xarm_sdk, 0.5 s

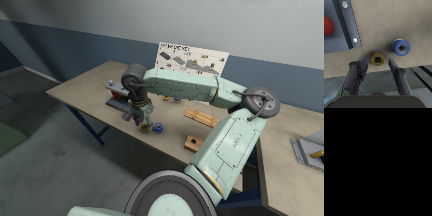R 519 148 48, 0 0 -100, -45 -90 0, 56. Base. Head 10 46. Camera 235 14 471, 69 12 -72, 17 -99 0
arm.set_servo_cartesian([518.5, 148.2, 48.2, -179.9, 0.1, -26.5])
arm.set_gripper_position(395)
base.move(0.0, 0.0, 0.0)
head.move(9.8, 45.8)

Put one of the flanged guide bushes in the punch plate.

arm.set_servo_cartesian([519.4, 148.1, 35.6, -179.9, 0.1, -26.5])
base.move(-0.1, -0.2, 0.0)
